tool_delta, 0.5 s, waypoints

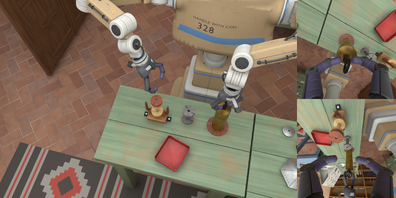R -17 1041 616, 43 88 -21, 43 0 90, 43, tips 0 -30 130, 0 29 131. L 246 1087 526, 0 100 0, -97 0 -25, 22, tips 0 19 130, 0 -19 131. Base. Camera 1292, -5 88 47, 100 6 0

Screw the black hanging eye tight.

R500500500500500500499t500500500i500500500 L500500500500500364500t500500500i500500500 B500500500
